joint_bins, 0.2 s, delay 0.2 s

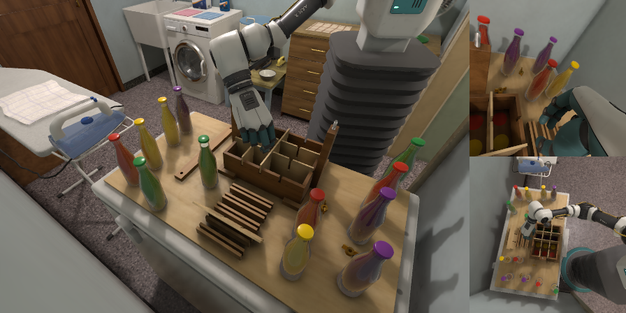R joints 21 46 100 70 -84 -16, 486 -371 1048, -6 14 -99, 86 51 2, 17, tips 15 31 124, 24 62 125, 6 63 125, -10 40 66, -21 39 59. Torso joints 448. Base. Camera 922 -351 1425, -70 -15 -70, -18 98 -3

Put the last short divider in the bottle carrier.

137 112 120 93 126 142 46 128 128 128 128 128 128 128 128 128 128 128 128 128 128 128 128 128 128 128
